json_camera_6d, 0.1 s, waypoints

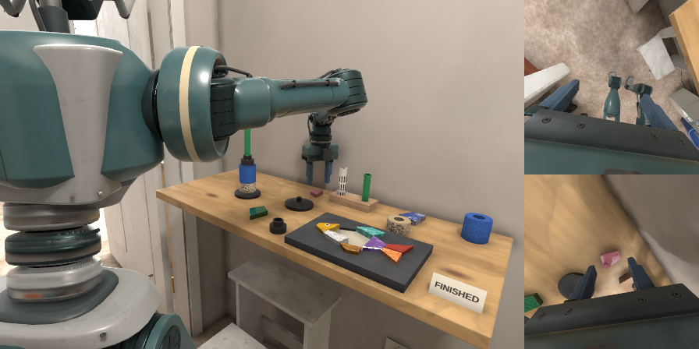R 187 20 1011, 0 96 28, 93 -10 36, 56. L -506 -61 847, -1 96 28, 100 2 -4, 110. Base. Camera 357, 1 -96 -28
{"right": {"position": [0.187, 0.020, 1.011], "rotation": [-0.370, -0.263, 0.891, 0.929, -0.103, 0.355], "gripper": 0.056}, "left": {"position": [-0.506, -0.061, 0.847], "rotation": [0.045, -0.282, 0.958, 0.999, 0.025, -0.040], "gripper": 0.110}, "base": [0.000, 0.000, 0.000]}

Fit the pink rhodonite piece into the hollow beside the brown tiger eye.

{"right": {"position": [0.187, 0.030, 1.014], "rotation": [-0.370, -0.263, 0.891, 0.929, -0.104, 0.355], "gripper": 0.056}, "left": {"position": [-0.506, -0.062, 0.847], "rotation": [0.042, -0.282, 0.959, 0.999, 0.023, -0.037], "gripper": 0.110}, "base": [0.000, 0.000, 0.000]}
